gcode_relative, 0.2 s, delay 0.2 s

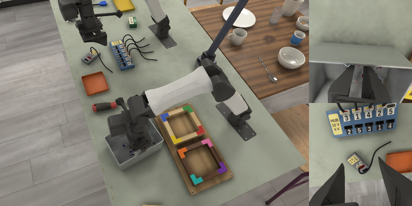R 399 -293 918, -2 4 -100, 6 100 4, 75. L 489 161 838, 4 -1 -100, -99 12 -4, 19. Camera 666 521 1663, -33 -45 -83, -86 51 7

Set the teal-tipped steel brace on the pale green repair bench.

T2 G91 G1 X1.2 Y-0.3 Z-0.5 A-0.1 B-0.4 C0.0 S19.0
